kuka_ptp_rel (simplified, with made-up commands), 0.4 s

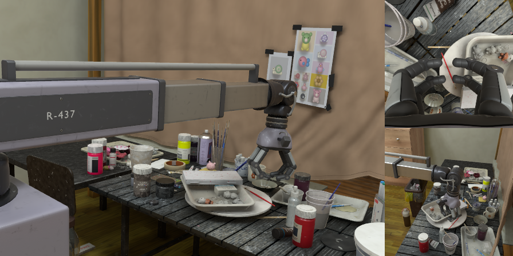R joints 2 161 161 -2 -95 -145, 827 -41 102, -10 -3 -99, -79 62 6, 16, tips 19 -18 129, 18 14 129, -18 14 129, -18 -14 129. Torso joints 411. Camera -127 -582 455, 74 65 -20, 67 -74 5

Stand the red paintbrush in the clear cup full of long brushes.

PTP_REL {A1 1.33, A2 4.3, A3 4.3, A4 -1.48, A5 -1.44, A6 -15.55}
GRIP(19.1)
SET_thumb({thumb_x 0.0, thumb_y 0.9, thumb_z -0.4})
